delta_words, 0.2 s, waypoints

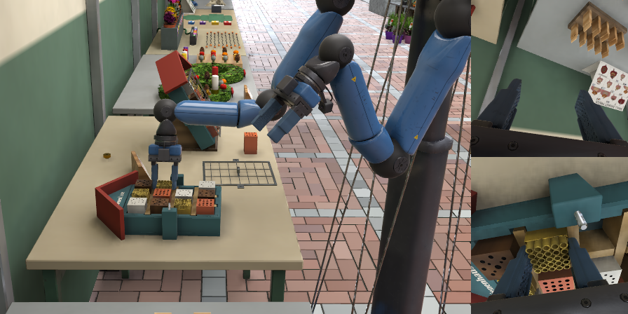R -198 718 1594, -1 97 -26, 100 1 1, 48. L 77 391 1172, -65 71 -27, 38 0 -92, 72. Base. Camera 797, 1 36 93, 100 -2 0

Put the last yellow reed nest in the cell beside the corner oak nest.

R right 0 tipaway 0 open 15 L right 0 tipaway 0 B500500500
